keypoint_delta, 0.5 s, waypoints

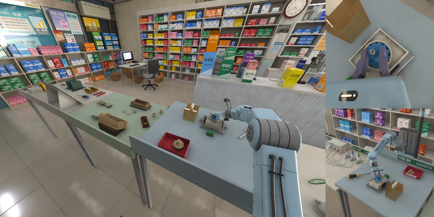R 400 458 651, -33 57 75, 92 -1 40, 25. Base. Camera 552, 0 53 85, 100 0 0

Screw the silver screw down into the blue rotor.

R504500501488500495510500505 B500500500
